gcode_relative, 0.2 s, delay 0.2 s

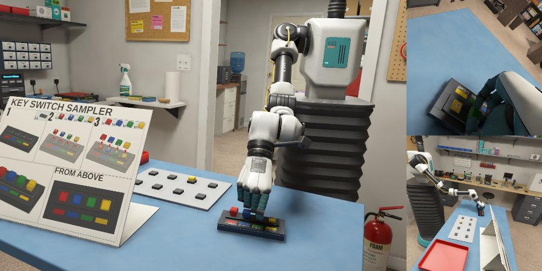R 647 -268 880, 0 0 -100, 99 -11 0, 6, tips 18 32 107, 18 60 109, 7 45 63, -10 43 56, -22 42 51. Base. Camera 1339 -319 1234, -96 -13 -23, -14 99 4

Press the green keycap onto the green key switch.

G91 G1 X-0.6 Y0.1 Z-2.7 A0.0 B0.0 C0.0 S0.0
